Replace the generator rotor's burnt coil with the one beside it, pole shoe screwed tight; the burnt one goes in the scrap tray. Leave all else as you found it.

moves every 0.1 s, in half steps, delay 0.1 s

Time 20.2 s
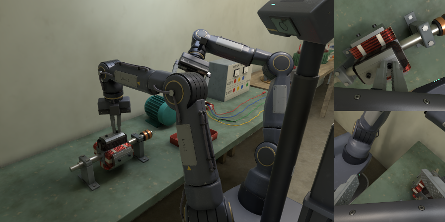C524 R517570451475560424407463502110e604555472 L452612446500600500595500531008e511552394

L502498498500424500500
L502498498500468500500
hold
hold
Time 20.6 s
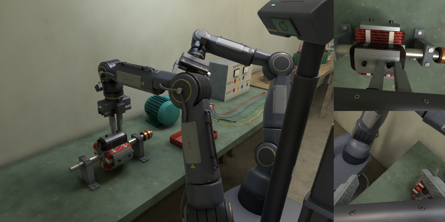C524 R517570451475560424407463502110e604555472 L452611446500600500572500569018e515554398

hold
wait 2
L500500498500548500500
L500500498500596500500
L500498498500620500500
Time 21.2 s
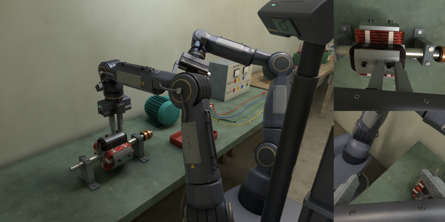C524 R517570451475560424407463502110e604555472 L452612446500600500580500561018e514553397

L500498498500620500500
L500498498500620500500
L500500498500618500500e481496483
L502500498500620500500
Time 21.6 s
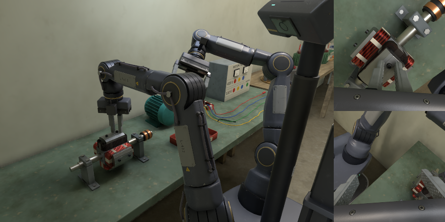C524 R517570451475560424407463502110e604555472 L452612446500600500598500480018e509552392

L502498498500620500500
L500498498500620500500
L500498498500618500500
L500500498500620500500
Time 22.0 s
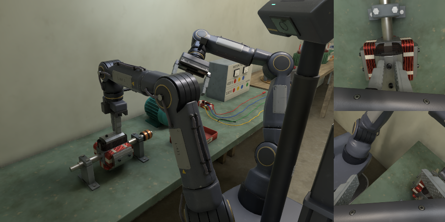C524 R517570451475560424407463502110e604555472 L452612446500600500549500413018e505551388

L500500498500620500500
L500500498500622500500
L502498498500620500500
L502498498500618500500
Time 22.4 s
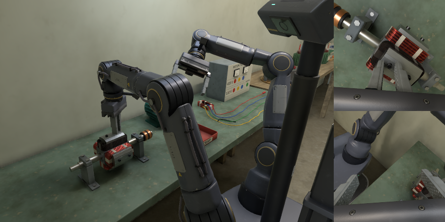C524 R517570451475560424407463502110e604555472 L452612446500600500465500406018e500552384

L500498498500620500500
L500500498500618500500e489504494
L502500498500618500500
L502500498500620500500
